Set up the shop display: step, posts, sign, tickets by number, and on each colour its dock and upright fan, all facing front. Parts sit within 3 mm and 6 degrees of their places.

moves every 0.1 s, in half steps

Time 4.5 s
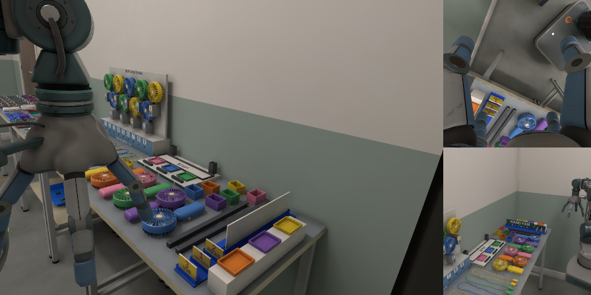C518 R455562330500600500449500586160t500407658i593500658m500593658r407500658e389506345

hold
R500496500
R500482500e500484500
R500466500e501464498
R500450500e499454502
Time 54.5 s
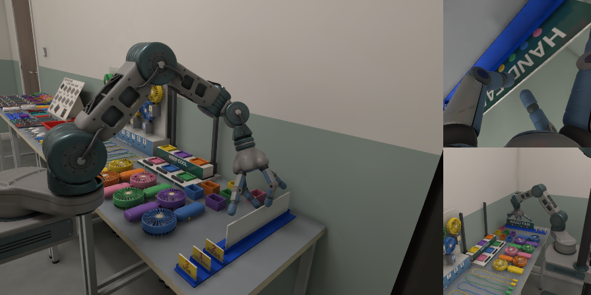C518 R536598421535588466563452439019t500481656i624500638m500519656r377500638e459508417

R500538500t500499500i500500499m500501500r499500500
R499532502t500494503i502500498m500507504
R497536500i501500499m500508505r499500499
R502522501m500504503
R500508500m500501501
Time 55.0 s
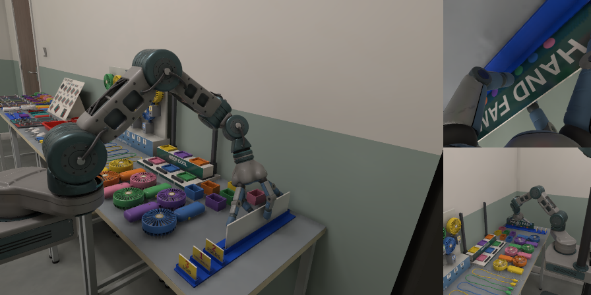C518 R536607421535587466563451439022t500480657i624500638m500521658r376500638e461511418

hold
hold
Rt500502500m500497499
Rt500505500m500494499
Rm500494500
Rt500505500m500495500
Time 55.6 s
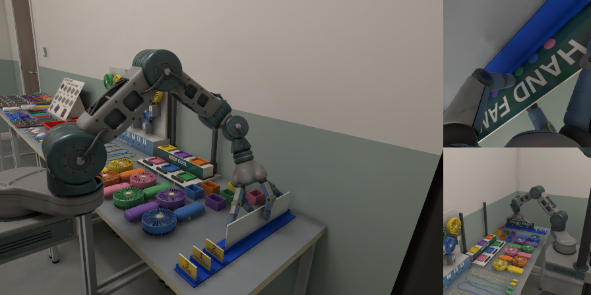C518 R536607421535587466563452439014t500484657i624500638m500517657r376500638e462511418

Rt500505500m500495500
Rt500505500m500495500
Rt500505500m500497500
Rt500505500m500500499
Rt500501499m500496498
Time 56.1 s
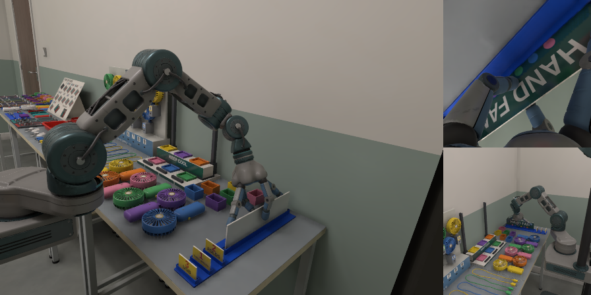C518 R536607421535587466563452439004t500491658i624500638m500514658r376500638e462511418

Rt500508495i497500503m500483491r502500502
Rt500515489i495500505m500471482r505500505
Rt500519487i493500506m500467477r507500506
Rr508500506
Rt500515490i493500506r507500506
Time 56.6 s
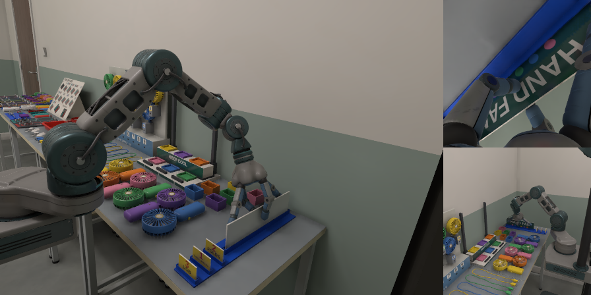C518 R536607421535588466563452439000t500495654i621500641m500512657r379500641e462511418

R500498500t500514491i493500505m500467476r507500505
R500478500i493500505r507500505
R499448502i493500505r507500505
R490420512502490501500
R481402526502480504500t500513492i493500505r507500505
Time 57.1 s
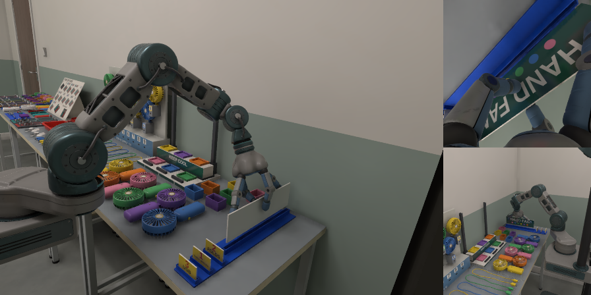C518 R535597422535588468565452441000t500495654i618500643m500512658r382500643e458507416

R471392541505472507500
R466390550505466509500e449464473
R464388553504462508500
R462388552505462507500i493500505r507500505
R461390556505460504500
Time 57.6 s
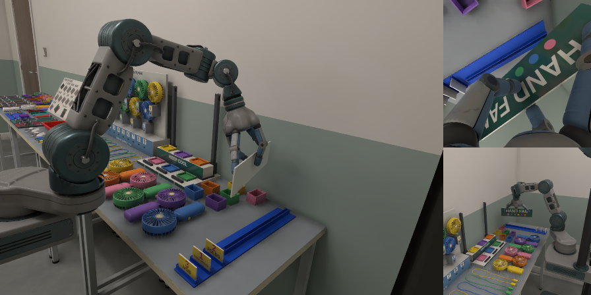C518 R526568435538591483583459462000t500496654i617500644m500512658r383500644e445497410

R462390554505460504500
R461390556503460503500
R461392559504462501500t500512493m500466475
R455400567503460500500
R450410573504458498500
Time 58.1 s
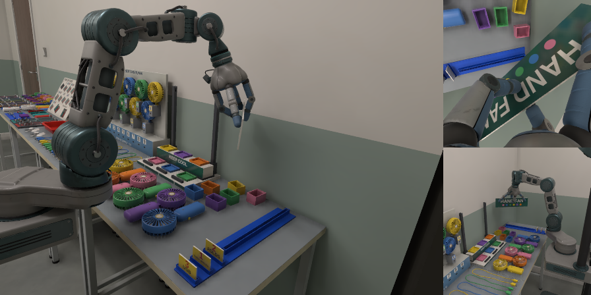C518 R516539451540592502592460494000t500496654i617500644m500512658r383500644e436493413

R442426585504456495500
R437442594504456493500
R432456600502456491500t500511493i493500505m500465474r507500505
R431464601503458490500
R431466601505460488500
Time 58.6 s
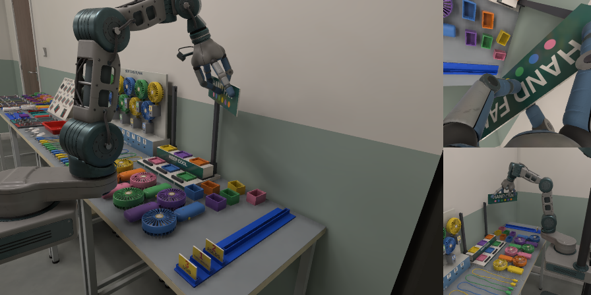C518 R499524476541589521584454529000t500496654i617500644m500512658r383500644e428491421

R429466600505460488500
R430472603503464487500e484500531
R430478606503468487500
R428486604503474490500t500510494m500465473
R427492606502480491500
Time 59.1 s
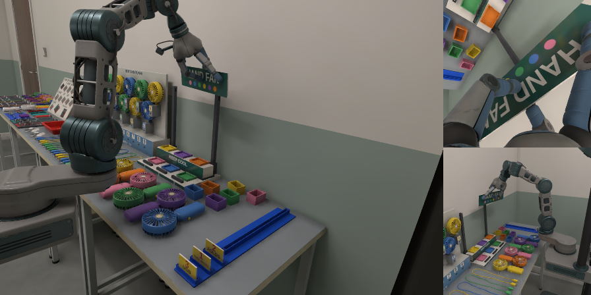C518 R480517504542583537566444551000t500496654i617500644m500512658r383500644e422491430

R429496607501484493500
R434500607501486493500
R462502596501490496500
R493504583498494499500m500464472
R516506565496496502500
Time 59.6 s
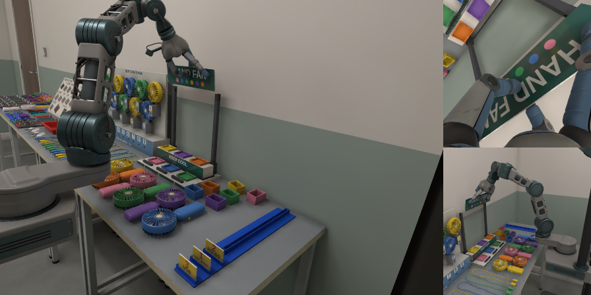C518 R468518530541581541557442558000t500495654i617500644m500512658r383500644e414495454

R521506546497498503500
R524502525499500502500
R519498508
hold
Rt500509495m500463471
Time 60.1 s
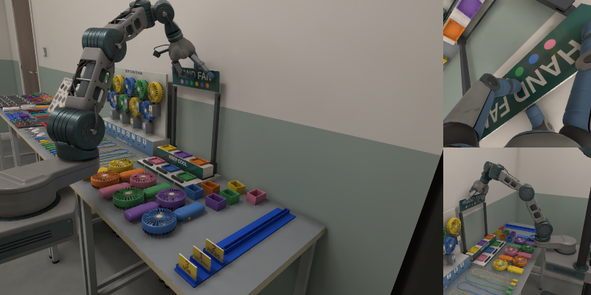C518 R471519537539583540558444560000t500495654i617500644m500512658r383500644e411498466

hold
hold
hold
R502508501497500503500e484502516
R504516498493500505500e475508518
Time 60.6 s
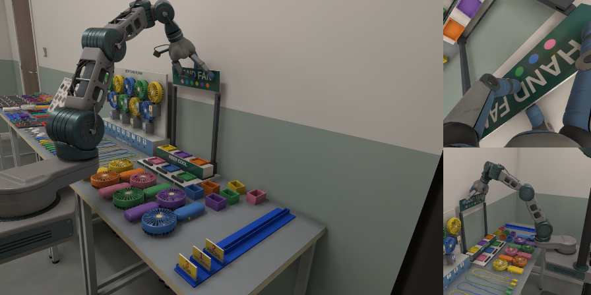C518 R472519537538583539558445560000t500495655i617500644m500512658r383500644e410498467

R500520500493500505500e485504511
R503518500e507498501
R507518501499502502500e527494486
R503520500499500502500t500508495m500463470e534490471
R500520497499500502500e532490464
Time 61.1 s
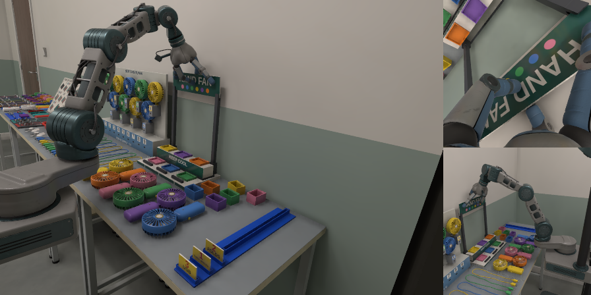C518 R472525538537586536560449562000t500495655i617500644m500512658r383500644e413498465

R500518497e524492468
R500510500
hold
R500504500
Rt500508496m500462469
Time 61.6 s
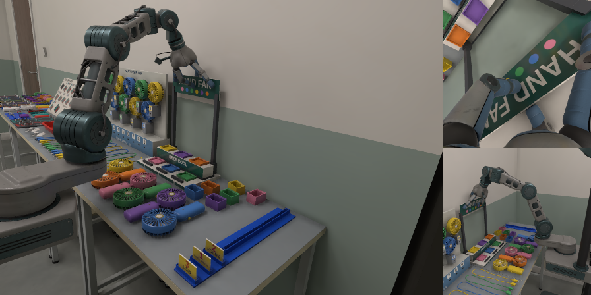C518 R472527537536586536560449561000t500495654i617500644m500512658r383500644e416497460

hold
R502504501t500506497i495500504m500470478r505500504
R503508503505500494500t500502499i498500501m500489494r502500501
R503510503513500487500t500499500i500500499m500501500r501500500e512480427
R501510498512498492500t500496500i500500499m500503500r500500499
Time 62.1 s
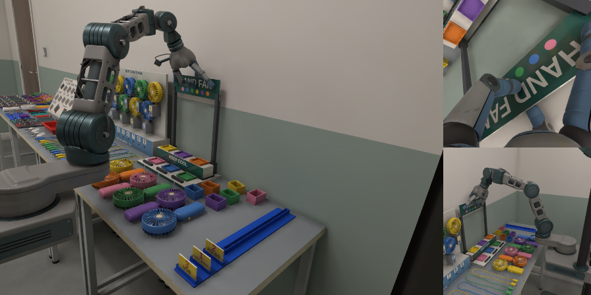C518 R473527537540582540558443559000t500496654i616500644m500515659r384500644e418495453

R497508503505498497500t500494500i500500501m500503499r499500500
Rt500484502i504500498m500508499r497500498
Ri504500497m500509498r496500497
Rt500491502i505500496m500505499r495500496
R500498500t500497501i504500496m500501500r495500496
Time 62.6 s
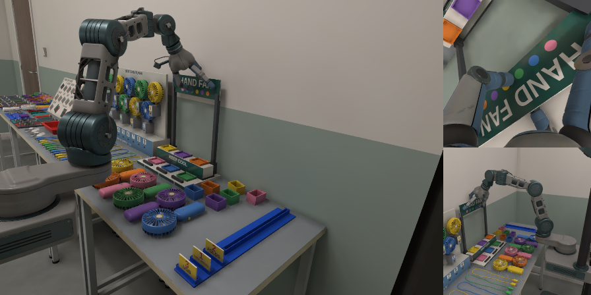C518 R473528538541581542556441558026t500479656i621500641m500524657r380500641e418494449

hold
Rt500499501
Rm500499500
hold
hold
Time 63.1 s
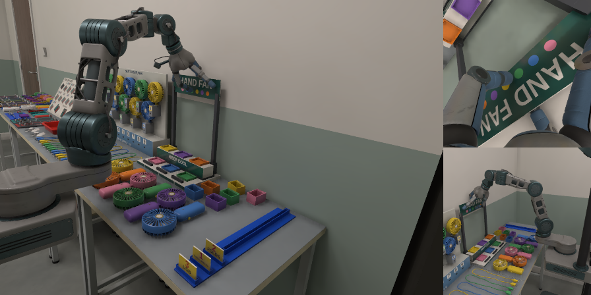C518 R473528538541581542556441558026t500478658i624500638m500523657r376500638e418494450

R500480500
R502462501501500498500
R500454503
R497456497501500498500
R481464479505500494500
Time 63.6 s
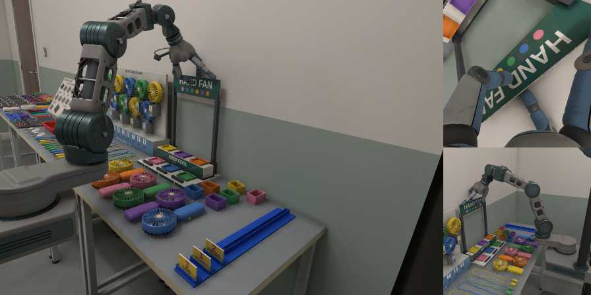C518 R472519538542580543556440558026t500478658i624500638m500523657r376500638e415495455

R463474456509500489500
R459490427506500492500
R464510415501496496500
R475518427496496499500
R485516443494496501500
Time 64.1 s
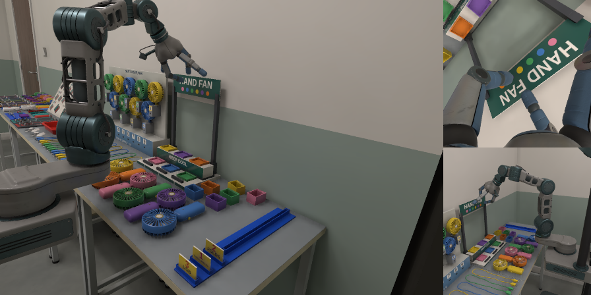C518 R464518521546576547551435556026t500478658i624500638m500523657r376500638e411490431

R492510472
hold
hold
hold
R500500500t500499500
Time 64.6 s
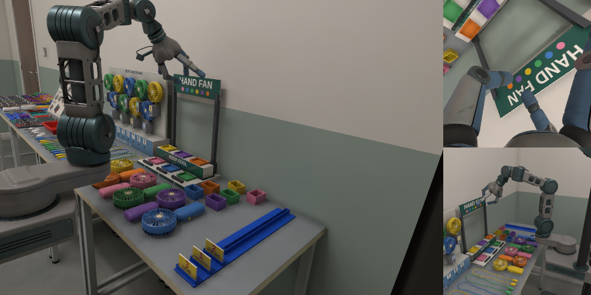C518 R463519517545577546550436558026t500478658i624500638m500523657r376500638e411491427

Rt500490503i496500503m500510503r504500503
Rt500467506i487500510m500533507r513500510
Rt500447504i477500516m500556504r523500516
Rt500446497i475500515m500559497r525500515
Rt500462493i481500510m500541493r519500510
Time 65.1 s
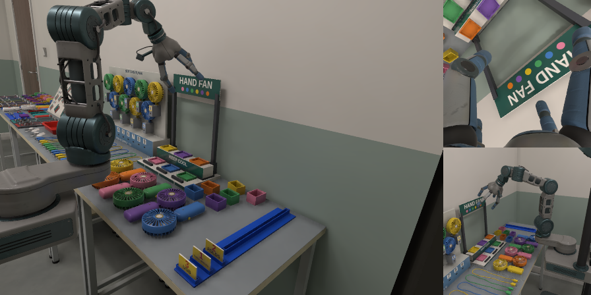C518 R463519517545577546550436558128t500425663i604500653m500573664r396500653e411491427

hold
hold
hold
R505514473494496501500t500506500i494500500m500495499r507500500
R510530441490494502500t500512500i488500500m500488500r513500500
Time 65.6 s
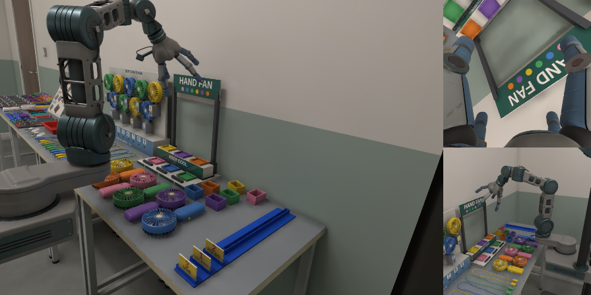C518 R463520516544578545550437560160t500409658i592500658m500591658r408500657e411491426

R518544410486490504500t500512500i488500500m500488500r512500500
R520552395483488504500t500511500i489500500m500489500r512500500
R522558386482486506500t500511500i489500500m500489500r512500500
R523560381482486506500t500511500i489500500m500489500r512500500e507512404
R522560380481484507500t500511500i489500500m500489500r512500500
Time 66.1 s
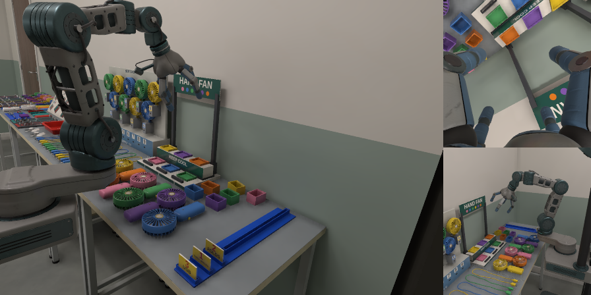C518 R468535488537585538544448573125t500429658i574500658m500573658r428500658e413493402

R521560382481484507500t500511500i489500500m500489500r512500500
R521560382481484507500t500511500i489500500m500489500r512500500
R523560381482484506500t500511500i489500500m500489500r512500500
R523560381484484507500t500512500i489500500m500489500r512500500
R521562382482484509500t500512500i488500500m500489500r512500500
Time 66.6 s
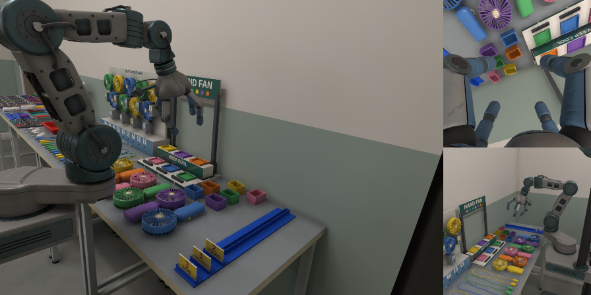C518 R474551456528592528534463586091t500446658i557500658m500557658r446500658e408495384

R522562383482484509500t500512500i488500500m500488500r512500500
R523560381484484507500t500513500i488500500m500488500r512500500
R523560381485484508500t500513500i487500500m500487500r513500500
R522560383485484508500t500506500i487500500m500487500r512500500
R522562383484484510500t500506500i489500500m500493500r506500500
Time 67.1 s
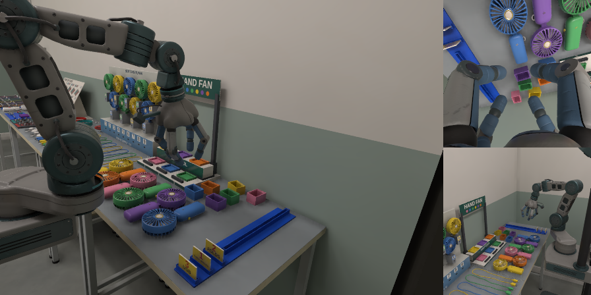C518 R479568424517597518522478595054t500465658i539500658m500538658r464500658e405493380

R522560383485484508500m500494500r505500500
R523560381485484508500t500504498i496500498m500495498r505500498
R523560381485484508500t500501500i498500500m500497500r502500500
R522562383485484508500i499500500m500498500
R524562384485484508500
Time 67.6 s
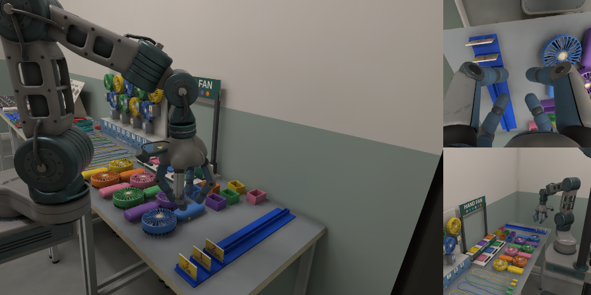C518 R485585392506600508508492599044t500469658i532500657m500532658r469500657e416490379

R523560391485484508500
R519560406488486508500
R512556439492492504500
R507550472494496501500
R504530495
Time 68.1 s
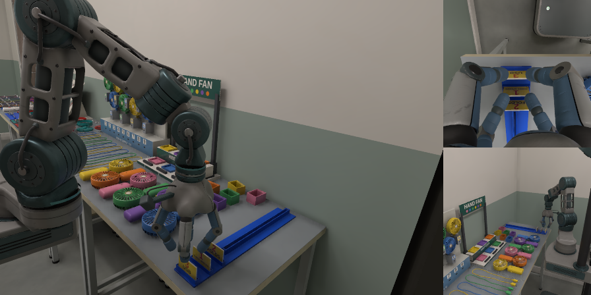C518 R488600372499600500498500600044t500469658i531500658m500531658r469500658e431492375

hold
hold
hold
hold
hold
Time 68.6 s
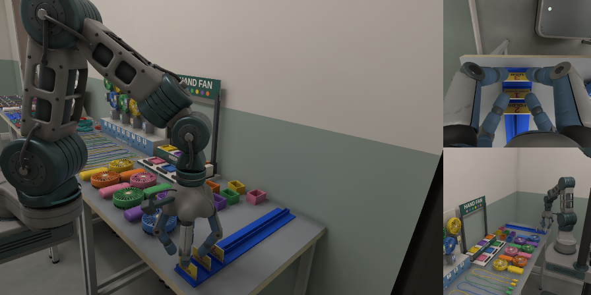C518 R489601372500600499498501600044t500469658i531500658m500531658r469500658e432492375

hold
R502500501
hold
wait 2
R503500503500516500500t500506500i495500500m500495500r506500500
R505500507500534500500
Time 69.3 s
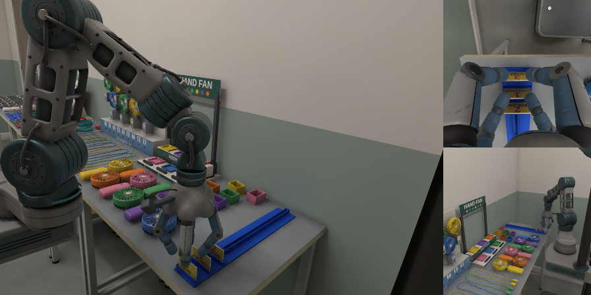C518 R489601372500600499502501600041t500470658i531500658m500530658r470500658e432492375

R508500509500550500500t500506500i495500500m500495500r506500500
R509500511500564500500t500506500i495500500m500495500r506500500
R513500513500578500500i495500500m500495500e512502510
R516502516500588500500t500504498i495500498m500495498r505500498e514502512
R517502517500594500500t500500499i497500500m500498500r501500500
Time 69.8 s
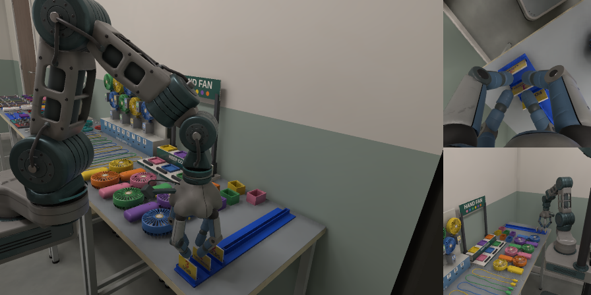C518 R492602375500600500561500580024t500479658i523500657m500523657r478500657e435492378

R517502517500596500500i499500500m500499500
R514502514500590500500t500499501
R513500513500580500500
R511502512500566500500
R508506509500550500500
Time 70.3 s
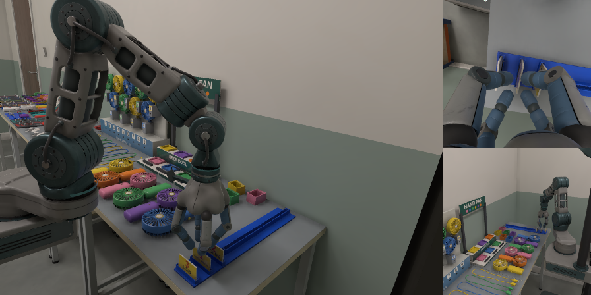C518 R496602379499600500599501515024t500478658i522500657m500522657r478500658e439493384

R505520504498528499500
R502536501498510499500
R500540500500502500500
R498532499
R498516499
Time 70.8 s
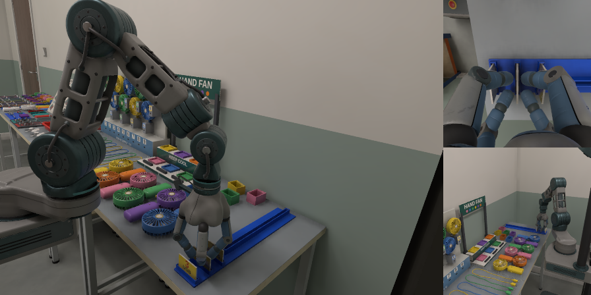C518 R496610380500600500600500502024t500478658i522500657m500522657r478500658e445495384

hold
hold
R502500501t500506500i496500500m500496500r506500500
hold
Rt500506499i496500500m500495500r506500499
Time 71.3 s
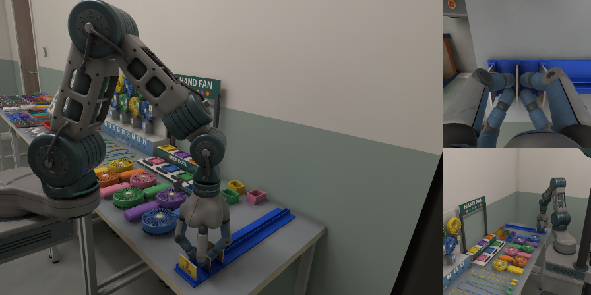C518 R497611380500600500600500502016t500484658i519500657m500519657r483500658e445495384

Rt500506499i496500500m500495500r506500499
Rt500505500i496500500m500495500r505500500
Rt500504500i496500500m500495500r505500500
Rt500501500i499500500m500499500r501500500
Rt500508495i487500493m500487492r513500492
Rt500517489i474500483m500474483r526500482
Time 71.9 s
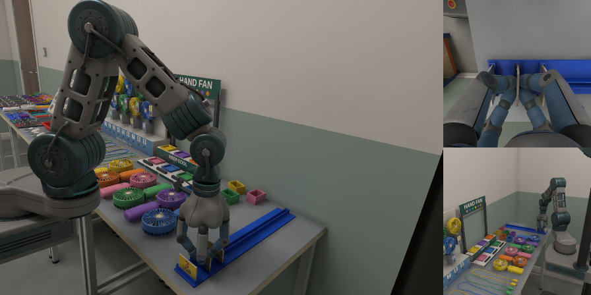C518 R497610380500600500600500502006t500489657i514500657m500514657r488500657e445495384

Rt500523484i467500475m500466475r534500474
Ri469500478m500469477r532500476
Rt500521486i471500479
R499494502
R497470503m500470478
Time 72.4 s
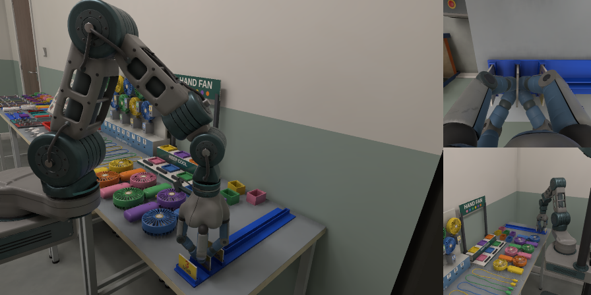C518 R496610380500600500600500502002t500490656i511500655m500511656r490500656e445495384

R494446513
R477448549
R458464588
R449476611
R445482616e446494536
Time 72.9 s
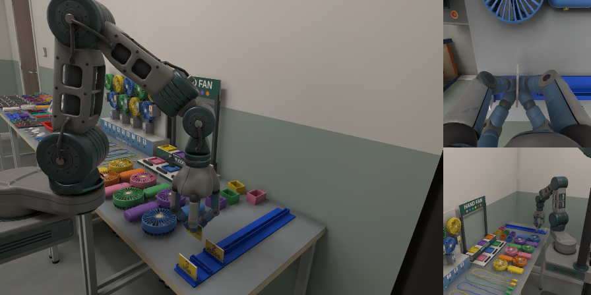C518 R489599396500600500600500502002t500490656i511500655m500511656r490500656e431491392

R444484617e453496531
R444486617e457498532
R444488620
R445492618
R445494618
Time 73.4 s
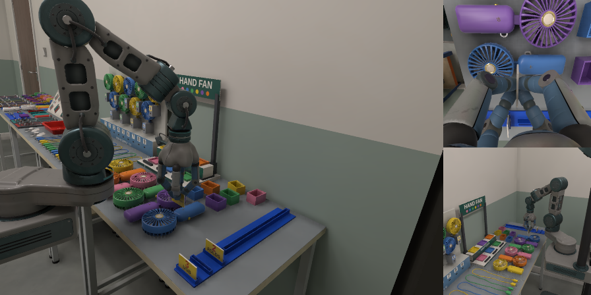C518 R474596427500600500600500502002t500490656i511500655m500511656r490500656e420491401

R445496618i472499480m499470478r532499476
R445498618
R445500618
R445500618
R445500618
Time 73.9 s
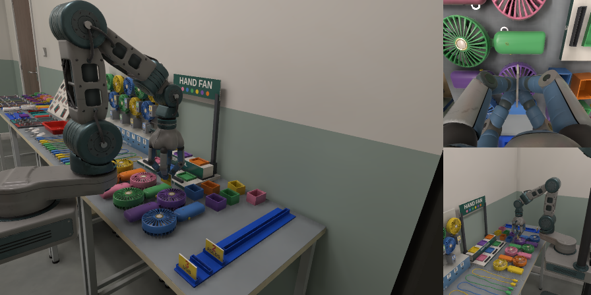C518 R459595459500600500600500502002t500490656i511500655m500511656r490500656e419491415

R444500617
R445500618i472499480m499470478r532499475
R445500618i472499480m499470478r532499475
R445500618i472499480m499470478r532499475
R445500618i472499480m499470478r532499475
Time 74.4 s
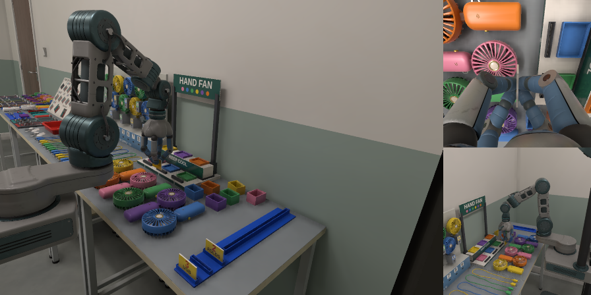C518 R445595491500600499600500502002t500490656i511500655m500511656r490500656e418491437

R447500617i472498480m499470478r532499475
R445500616i472498481m499470478r532499475
R445500616i472498481m499470478r532498475
R450508607i472498481m498470478r532498475
R458520590i472498481m498470478r532498475
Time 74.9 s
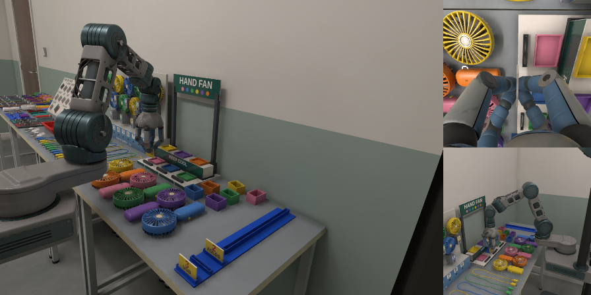C518 R430596522500600499600500502002t500490656i511500655m500511656r490500656e414497461

R475532555i472498481m498470478r532498475
R491538524i472498481m498470478r532498475
R499526504i472498481m498470478r532498475
R501510498t499521486i472498481m498470478r532498475
Rt499521486i472498481m498470478r532498475
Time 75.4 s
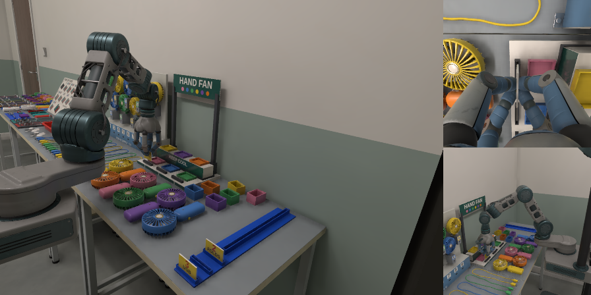C518 R426603529500600500600500502002t500490656i511500655m500511656r490500656e413501469

R501500498500502500500t499521486i472498481m498470478r532498475
Rt499521486i473498481m498470478r532498475
Rt499521486i473498481m498470478r532498475
Rt499521486i473498481m498470478r532498475
R501508498503498503500t499521486i473498481m498470478r532498475
